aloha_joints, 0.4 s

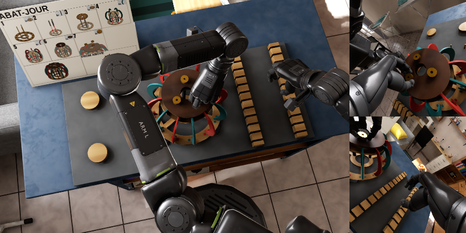R joints 92 5 -91 77 84 -53 13, 491 155 211, 0 0 -100, 47 88 0, 36, tips 15 22 124, 23 72 125, 6 72 125, -10 40 66, -21 39 60. L joints 111 58 -117 99 121 -108 -141, 341 345 206, 1 0 -100, 100 -1 1, 17, tips 18 -30 124, 24 -62 125, 6 -62 125, -10 -43 56, -22 -42 51. Torso joints 323. Base. Camera 21 234 1165, 22 14 -96, 51 -86 -1
[1.941, 1.018, -2.042, 1.735, 2.113, -1.886, -2.463, 0.17, 0.018, -0.030, 0.124, 0.024, -0.062, 0.125, 0.006, -0.062, 0.125, -0.010, -0.043, 0.056, -0.022, -0.042, 0.051, 1.608, 0.079, -1.581, 1.343, 1.459, -0.931, 0.222, 0.37, 0.015, 0.022, 0.124, 0.023, 0.072, 0.125, 0.006, 0.072, 0.125, -0.010, 0.040, 0.066, -0.021, 0.039, 0.060, 0.323, 0.000, 0.000, 0.000]

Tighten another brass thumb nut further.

[1.935, 1.013, -2.042, 1.743, 2.101, -1.894, -2.488, 0.02, 0.011, -0.041, 0.121, 0.023, -0.058, 0.124, 0.006, -0.058, 0.124, -0.011, -0.042, 0.056, -0.021, -0.042, 0.051, 1.608, 0.079, -1.582, 1.344, 1.458, -0.932, 0.223, 0.37, 0.015, 0.022, 0.125, 0.023, 0.073, 0.126, 0.006, 0.073, 0.125, -0.010, 0.041, 0.066, -0.021, 0.039, 0.060, 0.323, 0.000, 0.000, 0.000]
